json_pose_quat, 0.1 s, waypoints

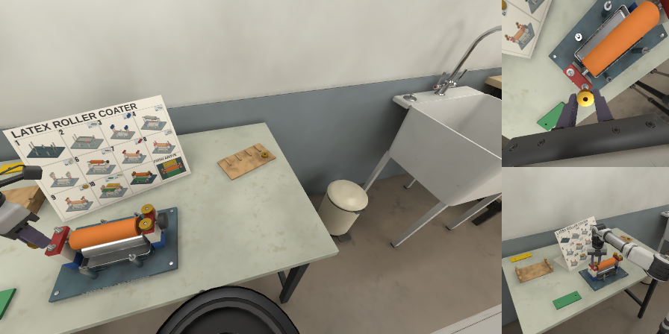R 557 375 164, -1 0 -100, -50 -87 0, 29. Base. Head -15 45. Camera 248 -21 580, 68 -19 -71, -26 -96 0
{"arm": {"position": [0.557, 0.375, 0.164], "rotation": [0.000, 0.966, -0.257, -0.003], "gripper": 0.029}, "base": [0.000, 0.000, 0.000], "head": [-0.268, 0.788]}

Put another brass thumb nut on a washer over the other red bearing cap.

{"arm": {"position": [0.557, 0.375, 0.160], "rotation": [0.000, 0.966, -0.258, -0.003], "gripper": 0.016}, "base": [-0.001, 0.000, 0.000]}
